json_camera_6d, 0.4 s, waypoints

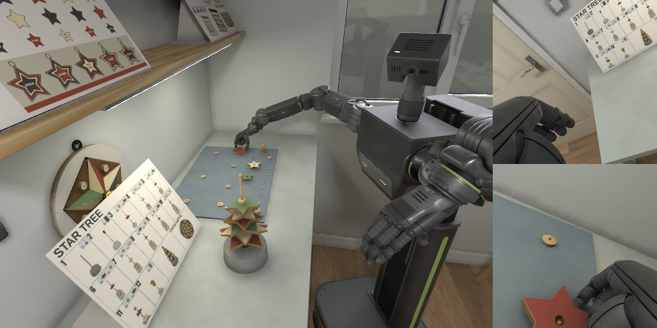R -26 -79 1522, -8 96 28, -87 -20 44, 27, tips 13 12 104, 13 66 105, 5 37 63, -8 34 55, -18 33 50. L 239 131 473, 5 87 49, 99 -11 11, 81, tips 13 10 103, 18 -89 104, 3 -90 105, -11 -90 102, -24 -88 86. Base. Camera 704, -5 -87 -49
{"right": {"position": [-0.026, -0.079, 1.522], "rotation": [-0.481, 0.214, -0.850, -0.873, -0.202, 0.443], "gripper": 0.027, "thumb": [0.013, 0.012, 0.104], "index": [0.013, 0.066, 0.105], "middle": [0.005, 0.037, 0.063], "ring": [-0.008, 0.034, 0.055], "little": [-0.018, 0.033, 0.050]}, "left": {"position": [0.239, 0.131, 0.473], "rotation": [-0.149, -0.483, 0.863, 0.988, -0.115, 0.106], "gripper": 0.081, "thumb": [0.013, 0.010, 0.103], "index": [0.018, -0.089, 0.104], "middle": [0.003, -0.090, 0.105], "ring": [-0.011, -0.090, 0.102], "little": [-0.024, -0.088, 0.086]}, "base": [0.000, 0.000, 0.000]}

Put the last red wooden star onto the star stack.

{"right": {"position": [-0.026, -0.080, 1.522], "rotation": [-0.481, 0.214, -0.850, -0.873, -0.202, 0.443], "gripper": 0.010, "thumb": [0.014, 0.027, 0.102], "index": [0.015, 0.052, 0.103], "middle": [0.005, 0.037, 0.060], "ring": [-0.008, 0.034, 0.052], "little": [-0.018, 0.033, 0.048]}, "left": {"position": [0.240, 0.131, 0.473], "rotation": [-0.149, -0.484, 0.862, 0.988, -0.115, 0.106], "gripper": 0.081, "thumb": [0.013, 0.010, 0.103], "index": [0.018, -0.089, 0.104], "middle": [0.003, -0.090, 0.105], "ring": [-0.011, -0.090, 0.102], "little": [-0.024, -0.088, 0.086]}, "base": [0.000, 0.000, 0.000]}
